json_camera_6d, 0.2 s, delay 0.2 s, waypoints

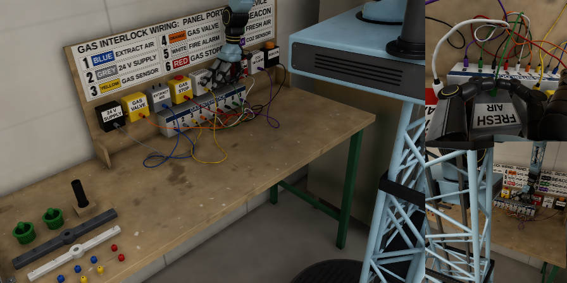R 73 -252 1550, -6 89 45, -71 28 -65, 0, tips 0 -13 158, 30 126 155, 0 9 160, -30 127 155. Base. Camera 757, -9 -85 -53
{"arm": {"position": [0.073, -0.252, 1.550], "rotation": [0.703, 0.360, -0.614, -0.709, 0.276, -0.649], "gripper": 0.000, "thumb": [0.000, -0.013, 0.158], "index": [0.030, 0.126, 0.155], "middle": [0.000, 0.009, 0.160], "ring": [-0.030, 0.127, 0.155]}, "base": [0.000, 0.000, 0.000]}

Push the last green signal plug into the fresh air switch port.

{"arm": {"position": [0.067, -0.257, 1.554], "rotation": [0.698, 0.367, -0.616, -0.714, 0.281, -0.641], "gripper": 0.000, "thumb": [0.000, -0.008, 0.156], "index": [0.030, 0.126, 0.156], "middle": [0.000, 0.001, 0.155], "ring": [-0.030, 0.129, 0.153]}, "base": [0.000, 0.000, 0.000]}
